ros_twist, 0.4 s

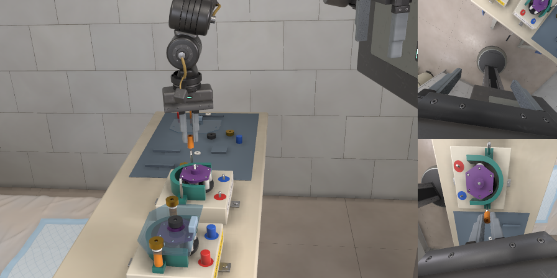R 562 -127 141, 0 0 -100, 100 -6 0, 14. L 256 142 403, 0 0 -100, 0 -100 0, 110. Base. Camera 684 932 623, -14 -90 -42, -98 18 -4

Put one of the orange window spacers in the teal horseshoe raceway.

right_twist: {linear: {x: -0.001, y: -0.002, z: -0.015}, angular: {x: 0.00, y: 0.00, z: 0.02}}
right_gripper: {position: 0.000}
left_twist: {linear: {x: 0.000, y: 0.000, z: 0.000}, angular: {x: 0.00, y: 0.00, z: 0.00}}
left_gripper: {position: 0.110}
cmd_vel: {linear: {x: 0.000, y: 0.000}, angular: {z: 0.000}}
